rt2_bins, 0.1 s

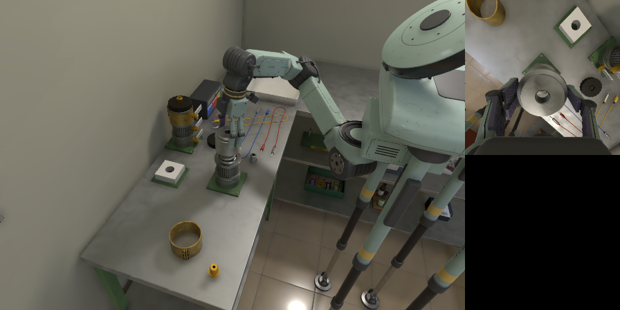R 620 67 215, 9 7 -99, 72 -70 2, 84. Base. Camera 367 806 822, 23 -71 -66, -95 -32 3

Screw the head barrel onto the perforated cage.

0 128 128 122 128 128 128 98 128 128 128
